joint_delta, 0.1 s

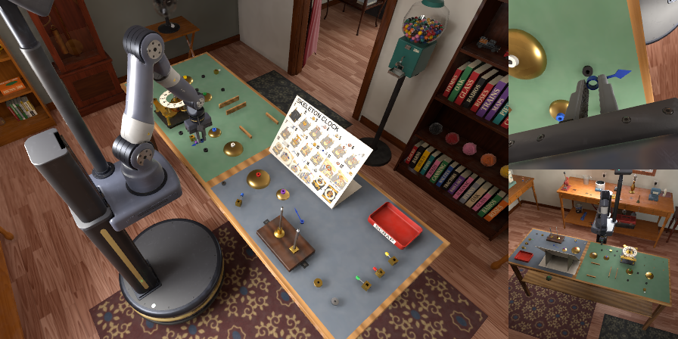R joints -17 32 116 0 33 111, 368 93 99, 0 0 -100, -100 8 0, 17. Torso joints 577. Base. Camera -60 -873 1099, 39 51 -77, 79 -61 -1

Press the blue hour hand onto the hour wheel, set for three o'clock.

R449495473504529453492 B500500500
